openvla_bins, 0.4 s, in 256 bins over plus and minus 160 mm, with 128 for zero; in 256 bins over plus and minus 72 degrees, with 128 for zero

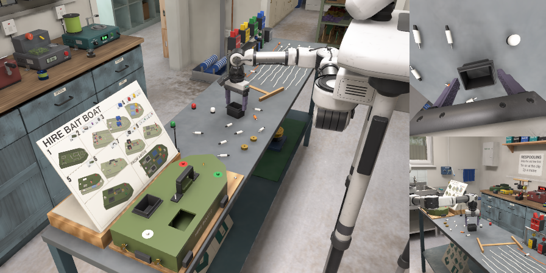R 144 -146 1566, 3 84 54, -71 -37 60, 86. Base. Camera 790, -2 -84 -55

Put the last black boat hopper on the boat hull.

128 128 128 128 128 128 151 128 128 128
